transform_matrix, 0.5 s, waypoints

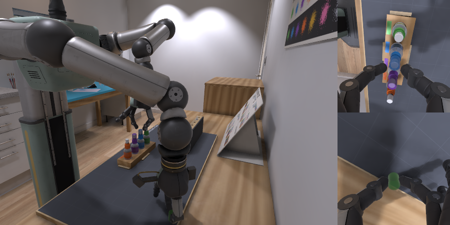R 674 -253 41, -3 5 -100, -64 77 5, 13, tips 0 -16 145, 23 80 144, 0 15 146, -23 79 144. L 416 30 143, -7 -3 -100, 100 0 -7, 21, tips 0 20 145, 23 -103 129, 0 -18 147, -23 -103 129. Base. Camera 815 -634 440, -36 89 -29, 92 38 2
right matrix: -0.772 -0.635 -0.027 0.674 -0.636 0.771 0.045 -0.253 -0.008 0.052 -0.999 0.041; gripper: 0.013; thumb: 0.000 -0.016 0.145; index: 0.023 0.080 0.144; middle: 0.000 0.015 0.146; ring: -0.023 0.079 0.144
left matrix: -0.007 0.998 -0.070 0.416 0.999 0.005 -0.032 0.030 -0.032 -0.070 -0.997 0.143; gripper: 0.021; thumb: 0.000 0.020 0.145; index: 0.023 -0.103 0.129; middle: 0.000 -0.018 0.147; ring: -0.023 -0.103 0.129
base: 0.000 0.000 0.000

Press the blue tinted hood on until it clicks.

right matrix: -0.772 -0.635 -0.027 0.673 -0.636 0.770 0.046 -0.254 -0.008 0.052 -0.999 0.041; gripper: 0.000; thumb: 0.000 -0.009 0.141; index: 0.023 0.078 0.145; middle: 0.000 0.002 0.141; ring: -0.023 0.078 0.145
left matrix: -0.008 0.993 -0.119 0.416 1.000 0.007 -0.008 0.029 -0.007 -0.119 -0.993 0.149; gripper: 0.004; thumb: 0.000 0.011 0.145; middle: 0.000 -0.009 0.147; ring: -0.023 -0.102 0.130
